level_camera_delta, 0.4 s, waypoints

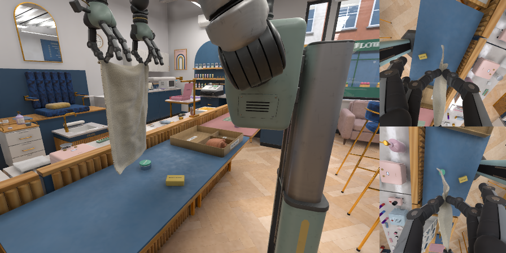R -201 -59 834, -1 100 0, 95 1 -31, 2, tips 0 -6 145, 23 78 145, 0 13 146, -23 78 145. L -273 -58 618, 0 100 -1, -95 0 31, 0, tips 0 8 146, 23 -77 145, 0 -9 148, -23 -77 145. Base. Camera 437, 0 27 96, 100 0 0

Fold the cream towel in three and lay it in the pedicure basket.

R500500499500500500498t500514492i500500500m500478490r500500500 L500500499t500483491i500500500m500527486r500499500 B469395470
